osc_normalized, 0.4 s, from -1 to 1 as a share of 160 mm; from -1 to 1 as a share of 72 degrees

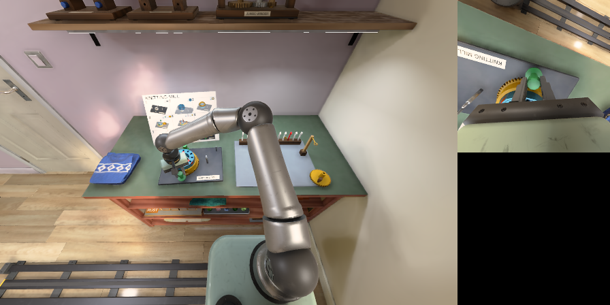R 420 395 68, 0 -1 -100, -45 90 0, 26. Base. Head 0 50. Camera 10 150 725, 64 0 -77, 0 -100 0

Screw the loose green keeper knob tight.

[0.006, 0.000, 0.000, 0.003, -0.003, -0.636, 0.59, 0.000, 0.000, 0.000, 0.000, 0.000]
